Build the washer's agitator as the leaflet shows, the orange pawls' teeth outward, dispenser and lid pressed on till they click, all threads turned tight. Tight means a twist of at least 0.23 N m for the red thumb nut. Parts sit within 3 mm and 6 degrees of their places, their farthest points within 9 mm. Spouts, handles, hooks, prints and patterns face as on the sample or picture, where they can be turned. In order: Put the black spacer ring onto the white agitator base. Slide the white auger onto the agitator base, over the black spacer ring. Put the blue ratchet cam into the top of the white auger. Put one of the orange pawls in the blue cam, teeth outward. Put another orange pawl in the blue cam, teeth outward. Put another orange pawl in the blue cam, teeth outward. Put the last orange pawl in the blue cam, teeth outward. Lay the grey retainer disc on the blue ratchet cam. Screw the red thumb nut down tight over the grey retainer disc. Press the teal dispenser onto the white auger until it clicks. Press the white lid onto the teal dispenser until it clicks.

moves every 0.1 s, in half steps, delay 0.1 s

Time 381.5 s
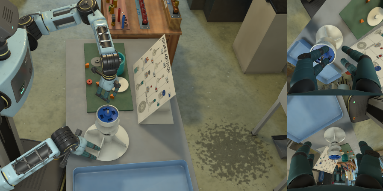C552 R472787413515591539407500536112t519434631i519566631m481566631r481434631e400757354 L493795490501600500552500585031t519524631i519476630m481476631r481524631e463738561

L481516647502470502500e443516624
L479524646502470502500e436522617
L481530647502470502500
L481536645502470500500
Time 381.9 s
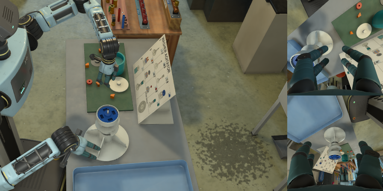C552 R472787413515591539407500536112t519434631i519566631m481566631r481434631e400757354 L490798513500600499538501593033t519524631i519475631m481476631r481524631e453741581

L481540643502470500500
L479544642502470500500
L479546642502470500500
L481548641502470500500
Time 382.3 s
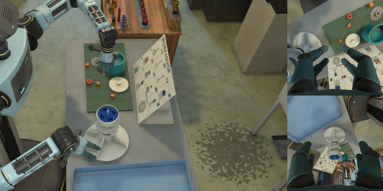C552 R472787413515591539407500536112t519434631i519566631m481566631r481434631e400757354 L488804536500600499522501598033t519524631i519475631m481476631r481524631e439748595

L481550641502470500500
L482552639502470500500
L482554639502470500500
L480556637502470500500
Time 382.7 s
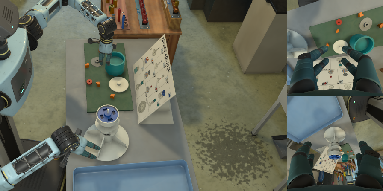C552 R472787413515591539407500536112t519434631i519566631m481566631r481434631e400757354 L485812558501600499506501600033t519524631i519475631m481476631r481524631e424755604

L480558637502470500500
L480560637502470500500
L482562635502470500500
L482564633502470500500
